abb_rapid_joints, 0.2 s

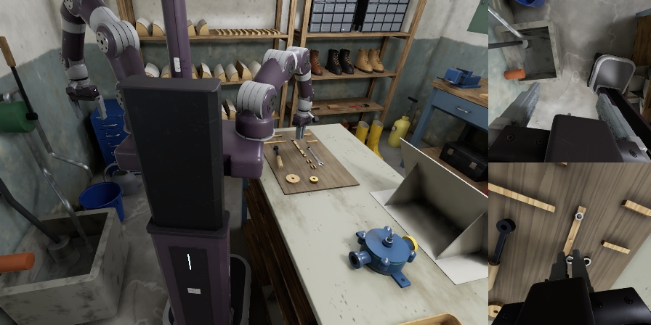R joints 27 62 20 61 0 37 -73, 507 -412 75, 1 -1 -100, 72 -69 1, 12. L joints 60 13 28 102 0 37 -60, 239 499 262, 0 0 -100, 0 -100 0, 94. Torso joints 805. Base. Camera -704 -206 716, 82 6 -56, 8 -100 2
T_ROB_R: MoveAbsJ [26.6,61.9,19.7,60.5,-0.1,37.1,-72.9], vmax, fine, tool0;
T_ROB_R: g_MoveTo 11.9;
T_ROB_L: MoveAbsJ [60.2,13.0,27.7,102.0,0.0,37.4,-60.2], vmax, fine, tool0;
T_ROB_L: g_MoveTo 94.0;
Set_torso [805.0];
Set_base [0.0,0.0,0.0];

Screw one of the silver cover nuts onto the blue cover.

T_ROB_R: MoveAbsJ [32.1,52.9,24.7,70.2,-0.1,31.7,-78.6], vmax, fine, tool0;
T_ROB_R: g_MoveTo 0.0;
T_ROB_L: MoveAbsJ [60.2,12.9,27.7,102.0,0.0,37.4,-60.2], vmax, fine, tool0;
Set_base [0.1,0.0,0.0];
